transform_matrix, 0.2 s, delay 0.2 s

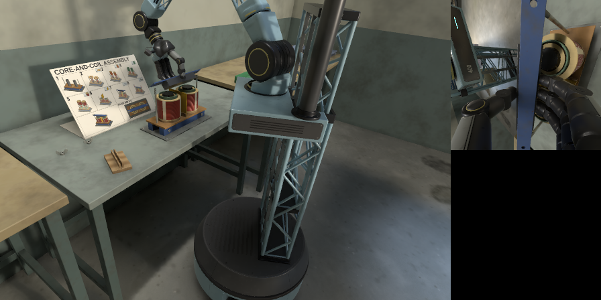R 444 -190 1011, -59 30 -75, 67 -34 -66, 34, tips 0 -28 175, 30 30 178, 0 30 179, -30 30 179. Base. Camera 137 994 1394, 4 -85 -53, -99 -10 8
matrix: 0.450 0.670 -0.590 0.444 0.893 -0.339 0.296 -0.190 -0.002 -0.660 -0.751 1.011; gripper: 0.034; thumb: 0.000 -0.028 0.175; index: 0.030 0.030 0.178; middle: 0.000 0.030 0.179; ring: -0.030 0.030 0.179
base: 0.000 0.000 0.000

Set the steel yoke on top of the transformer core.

matrix: 0.453 0.750 -0.483 0.444 0.892 -0.384 0.239 -0.191 -0.006 -0.539 -0.843 1.004; gripper: 0.019; thumb: 0.000 -0.010 0.168; index: 0.030 0.015 0.174; middle: 0.000 0.014 0.174; ring: -0.030 0.015 0.174
